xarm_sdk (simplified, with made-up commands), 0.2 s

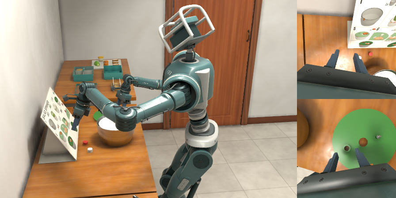R 472 -262 66, 24 24 -94, 70 -72 0, 52. L 554 278 221, 35 4 -94, 10 -100 0, 45. Base. Camera -59 1721 1007, 16 -91 -39, -99 -17 0
right.set_servo_cartesian([472.4, -261.8, 65.7, -179.7, -19.7, 44.0])
right.set_gripper_position(404)
left.set_servo_cartesian([553.7, 277.9, 221.2, -179.9, -20.4, 5.5])
left.set_gripper_position(344)
base.move(0.0, 0.0, 0.0)

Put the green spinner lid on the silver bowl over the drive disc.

right.set_servo_cartesian([474.3, -260.8, 55.7, -179.7, -19.8, 43.9])
left.set_servo_cartesian([553.6, 277.7, 221.1, -179.9, -20.4, 5.5])
base.move(-0.1, 0.1, 0.0)
